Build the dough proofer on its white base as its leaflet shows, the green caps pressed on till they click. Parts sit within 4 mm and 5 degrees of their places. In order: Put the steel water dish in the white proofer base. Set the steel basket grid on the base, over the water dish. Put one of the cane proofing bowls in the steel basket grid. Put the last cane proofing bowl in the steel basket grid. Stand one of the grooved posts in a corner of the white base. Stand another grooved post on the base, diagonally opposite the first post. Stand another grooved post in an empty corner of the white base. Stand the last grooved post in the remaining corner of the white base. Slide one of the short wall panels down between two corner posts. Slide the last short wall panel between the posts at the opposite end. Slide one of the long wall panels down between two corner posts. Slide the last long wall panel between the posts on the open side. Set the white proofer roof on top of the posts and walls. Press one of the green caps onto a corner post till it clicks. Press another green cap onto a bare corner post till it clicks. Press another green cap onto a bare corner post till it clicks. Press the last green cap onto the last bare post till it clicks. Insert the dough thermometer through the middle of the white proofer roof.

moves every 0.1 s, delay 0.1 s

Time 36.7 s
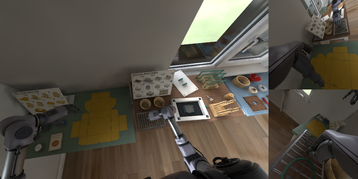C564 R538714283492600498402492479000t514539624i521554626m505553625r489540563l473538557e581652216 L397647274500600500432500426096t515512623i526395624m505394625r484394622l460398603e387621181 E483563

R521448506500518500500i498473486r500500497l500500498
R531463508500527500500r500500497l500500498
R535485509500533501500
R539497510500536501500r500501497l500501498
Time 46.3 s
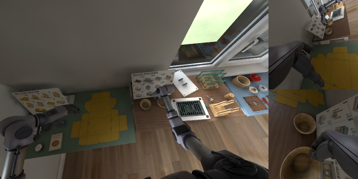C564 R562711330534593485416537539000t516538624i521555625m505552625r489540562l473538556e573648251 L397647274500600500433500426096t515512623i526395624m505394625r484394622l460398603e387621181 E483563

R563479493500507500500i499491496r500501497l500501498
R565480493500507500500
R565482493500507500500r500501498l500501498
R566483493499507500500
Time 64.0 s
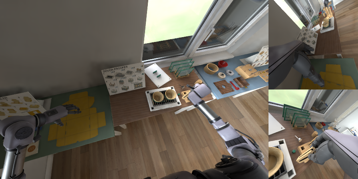C564 R622677334500600501573499568017t515531624i522563625m505563625r488542556l472540551e625624236 L397647274500600500433500426096t515512623i526395624m505394625r484394622l460398603e387621181 E483563

R479498477499537501500
R483507482499531501500
R488516487499523500500
R492519492498513500500
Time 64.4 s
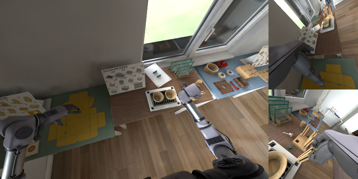C564 R615678326500600501596500526017t515531624i522563625m505563625r488542556l472540551e609638238 L397647274500600500433500426096t515512623i526395624m505394625r484394622l460398603e387621181 E483563

R496515497
R500508500
hold
hold
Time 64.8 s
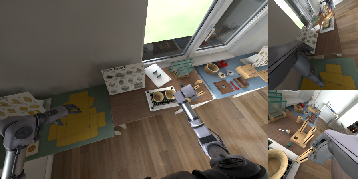C564 R614683325500600500598500519017t515531624i522563625m505563625r488542556l472540551e602642238 L397647274500600500432500426096t515512623i526395624m505394625r484394622l460398603e387621181 E483563

hold
R505500508494498504500
R509501515489495508500
R509501515491496507500
R503505505
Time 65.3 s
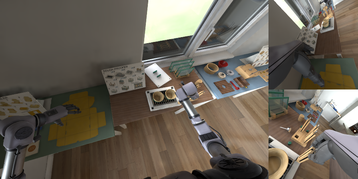C564 R615684327495600492597507522017t515531624i522563625m505563625r488542556l472540551e603640243 L397647274500600500433500426096t515512623i526395624m505394625r484394622l460398603e387621181 E483563

R500507499
R500504500
R502501503
R502501504
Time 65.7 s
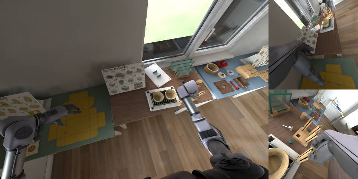C564 R616686328492599489597510523017t515531624i522563625m505563625r488542556l472540551e603640246 L397647274500600500433500426096t515512623i526395624m505394625r484394622l460398603e387621181 E483563

R500501500502500498500
R497502495504500497500
R493503489507500496500
R491504487508500495500
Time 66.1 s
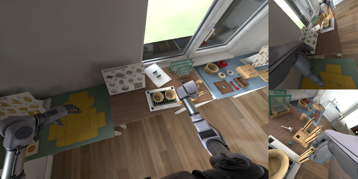C563 R616686329494599491597507523017t515531624i522563625m505563625r488542556l472540551e602640244 L397647274500600500433500426096t515512623i526395624m505394625r484394622l460398603e387621181 E483563

R493506489506500495500
R495509494504500497500
R498512497
R500513499
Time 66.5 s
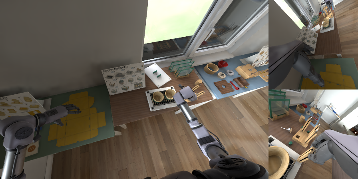C564 R613689325500600500597500524017t515531624i522563625m505563625r488542556l472540551e600644237 L397647274500600500433500426096t515512623i526395624m505394625r484394622l460398603e387621181 E483563

R500509500
hold
R500500500
hold
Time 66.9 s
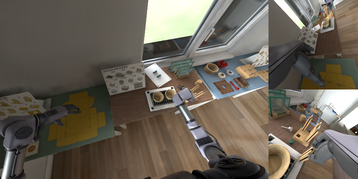C564 R613692324501600501597499524017t515531624i522563625m505563625r488542556l472540551e598644236 L397647274500600500433500426096t515512623i526395624m505394625r484394622l460398603e387621181 E483563

Rt506534485i498481493m500484493r500501500
Rt502512497i499493498m500494498
R500499500t500499500i500501500m500501500r500499500
Rr500499500
Ri500501500m500501500
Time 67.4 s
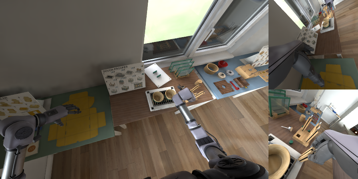C564 R613692324501600501597499524021t515529625i522565626m505564625r488542556l472540551e598644236 L397647274500600500433500426096t515512623i526395624m505394625r484394622l460398603e387621181 E483563

Rt500500499
R500496500t500498500i500503500m500503500
R500483500t500494500i501507500m500507500r500499503l500499502
R503469501t500491500i501509500m500510500r500499505l500499504
R518460507t500492500i501507500m500508500r500500507l500499504
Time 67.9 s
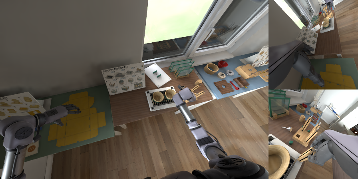C564 R613690324501600501597499524027t515526624i522568626m505568625r488541556l472540551e600644236 L397647274500600500433500426096t515512623i526395624m505394625r484394622l460398603e387621181 E483563

R535460514m500504500r500499506l500499505
R550468520499499500500t500499500r500499505l500499504
R557482522l500499504
R553505521500499501500
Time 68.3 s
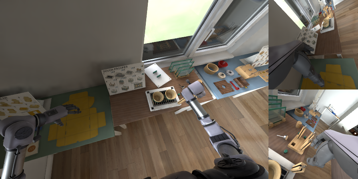C563 R626674329501600501597499524042t515518624i523575626m505575625r489540564l473538557e615632241 L397647274500600500433500426096t515512623i526395624m505394625r484394622l460398603e387621181 E483563

R543523517
R524533509
R509532503500500499500
R500521500
